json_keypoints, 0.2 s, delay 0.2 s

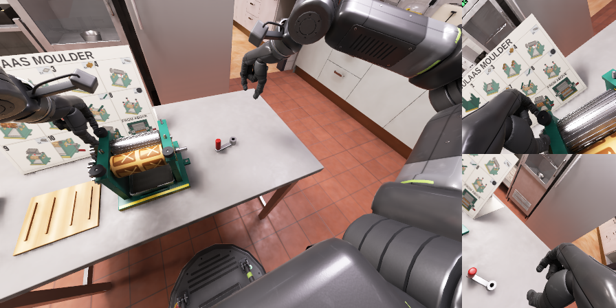R 504 -274 1012, -1 0 -100, 99 16 -1, 21, tips 15 22 124, 15 72 125, 6 44 74, -10 40 66, -21 39 59. L 523 158 958, 0 -1 -100, -100 -1 0, 19, tips 14 -24 124, 15 -73 125, 7 -43 74, -10 -40 66, -21 -39 59. Base. Camera 141 -31 1264, 53 -29 -80, -40 -91 6
{"right": {"points": [504.4, -273.4, 1132.0, 483.7, -276.8, 1012.1, 523.7, -270.2, 1011.9], "thumb": [14.7, 22.0, 124.2], "index": [15.2, 71.5, 125.3], "middle": [6.2, 43.5, 74.0], "ring": [-10.2, 40.0, 65.7], "little": [-21.1, 39.4, 59.2]}, "left": {"points": [522.8, 158.5, 1077.6, 503.0, 157.4, 957.7, 542.2, 157.9, 957.6], "thumb": [14.1, -23.8, 124.0], "index": [14.8, -72.7, 125.4], "middle": [6.7, -43.2, 74.2], "ring": [-9.7, -39.9, 65.9], "little": [-21.0, -38.7, 59.4]}, "base": [0.0, 0.0, 0.000]}

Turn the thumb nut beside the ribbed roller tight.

{"right": {"points": [504.9, -277.6, 1130.6, 484.2, -280.6, 1010.7, 524.2, -274.0, 1010.4], "thumb": [14.7, 21.5, 124.8], "index": [15.1, 71.2, 125.3], "middle": [6.1, 43.6, 74.2], "ring": [-10.4, 40.1, 65.9], "little": [-20.8, 39.3, 59.1]}, "left": {"points": [547.9, 151.6, 1077.6, 529.2, 147.5, 957.6, 566.4, 155.2, 957.5], "thumb": [14.8, -23.4, 124.3], "index": [15.2, -69.7, 125.1], "middle": [6.6, -43.2, 74.2], "ring": [-9.8, -39.8, 65.9], "little": [-20.7, -38.7, 59.4]}}
